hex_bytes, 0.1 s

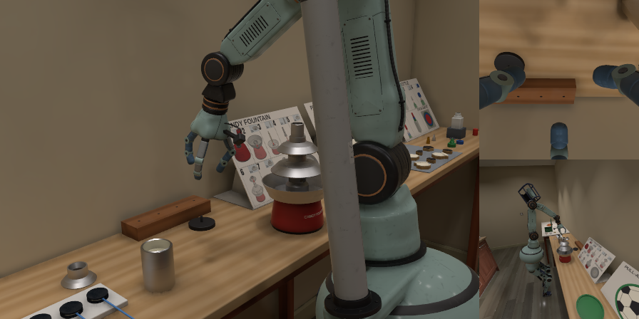R -98 327 1100, -23 96 17, -93 -16 -34, 67, tips 0 -42 146, 36 21 146, -36 21 146. Base. Camera 1369, -1 27 96, 100 3 0

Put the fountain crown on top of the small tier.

84190A8907E782076685A800800800800800800800800800800800800
